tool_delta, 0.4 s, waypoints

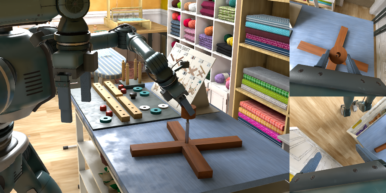R -140 274 736, 0 100 0, 17 0 99, 110. L 150 475 1246, 53 83 18, 32 0 -95, 49. Base. Camera 634, 0 33 95, 100 0 0

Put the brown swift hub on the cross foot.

R500500500 L488499513500500500490 B500500500
